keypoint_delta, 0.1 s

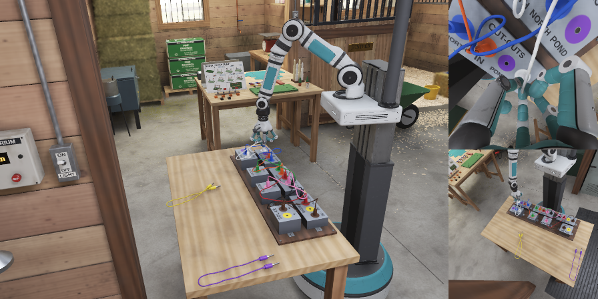R 186 805 1786, 0 100 0, -3 0 100, 1, tips 0 -12 148, 26 -8 109, 5 5 146, -4 4 146, -26 -8 108. Base. Camera 891, -2 42 91, 100 5 0

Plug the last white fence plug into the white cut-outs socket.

R500499500499500495499500504t500496499i500500500m504508501r496508501l500500500 B500500500
